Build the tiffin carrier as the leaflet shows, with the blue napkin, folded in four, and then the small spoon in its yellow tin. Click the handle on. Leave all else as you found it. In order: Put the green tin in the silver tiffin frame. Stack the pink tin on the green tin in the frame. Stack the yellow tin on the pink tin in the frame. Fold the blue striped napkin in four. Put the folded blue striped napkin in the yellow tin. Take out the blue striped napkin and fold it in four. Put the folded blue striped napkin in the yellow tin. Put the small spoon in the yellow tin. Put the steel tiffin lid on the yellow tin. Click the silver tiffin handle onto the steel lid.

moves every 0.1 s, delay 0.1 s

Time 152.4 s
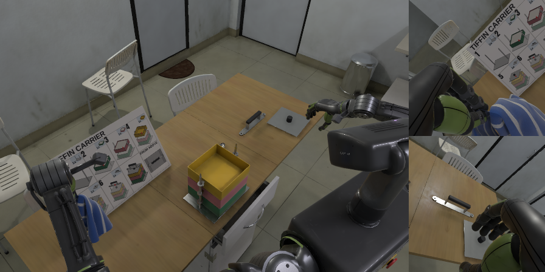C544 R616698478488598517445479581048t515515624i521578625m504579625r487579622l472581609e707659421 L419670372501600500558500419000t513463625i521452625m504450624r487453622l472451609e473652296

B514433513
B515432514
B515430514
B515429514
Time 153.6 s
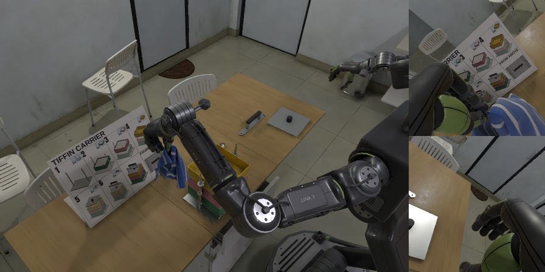C544 R659699548486598516436479574048t515515624i521578625m504579625r487579622l472581609e756659501 L477670418500600500568500426000t513463625i521452625m504450624r487453622l472451609e539652348

B512442511
B512446511
B511449510
B510453510
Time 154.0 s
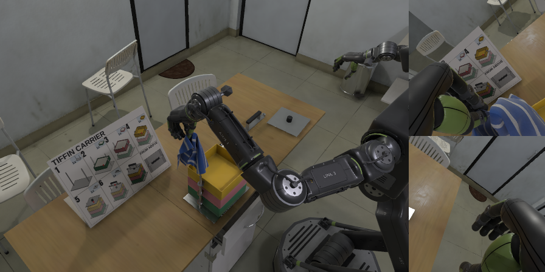C544 R670699568486598515433479572048t515515624i521578625m504579625r487579622l472581609e767659524 L492670432500600500570500429000t513463625i521452625m504450624r487453622l472451609e555652364

B509457509
B508462508
B507466506
B506471505
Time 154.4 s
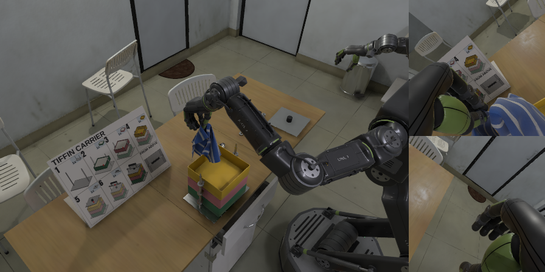C544 R677699583485598515432479570048t515515624i521578625m504579625r487579622l472581609e775659540 L503670442500600500572500431000t513463625i521452625m504450624r487453622l472451609e567652375

B505476505
B504481504
B502486503
B501491502
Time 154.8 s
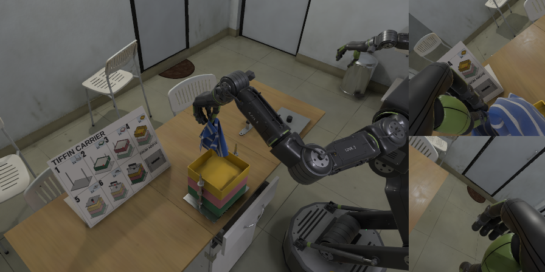C544 R680699591485598515431479569048t515515624i521578625m504579625r487579622l472581609e779659549 L508670448500600500573500431000t513463625i521452625m504450624r487453622l472451609e573652381

hold
hold
hold
hold
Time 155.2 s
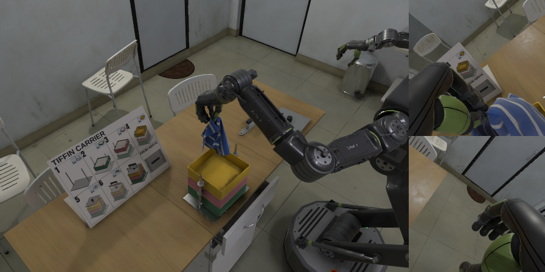C544 R681699592485598515431479569048t515515624i521578625m504579625r487579622l472581609e780659549 L509670449500600500573500432000t513463625i521452625m504450624r487453622l472451609e573652382

hold
hold
hold
hold
